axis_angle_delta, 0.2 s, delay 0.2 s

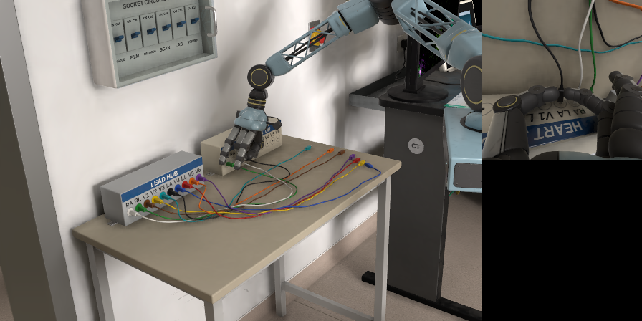R 778 -281 37, 18 23 -96, 29 92 28, 7, tips 0 -17 158, 30 95 176, 0 13 161, -30 94 177. Base. Camera 260 1490 799, 27 -88 -38, -96 -27 -6

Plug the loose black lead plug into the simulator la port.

position: -0.5 0.6 -0.2; rotation: 0.23 0.43 -0.87 0.7; gripper: 1.4; thumb: 0.0 -0.3 0.0; index: 0.0 0.0 0.0; middle: 0.0 0.3 -0.1; ring: 0.0 0.0 0.0
